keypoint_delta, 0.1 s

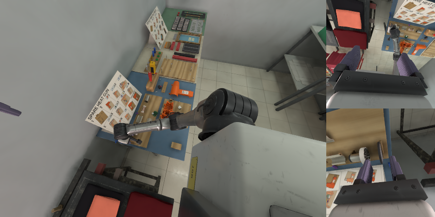R -232 760 162, 0 100 0, -25 0 -97, 44. L -328 195 46, 0 100 0, 26 0 97, 94. Base. Head -75 63. Camera 1716, 0 89 46, 100 0 0

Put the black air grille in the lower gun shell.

R500518500492500469508500531 B500500500 E501500
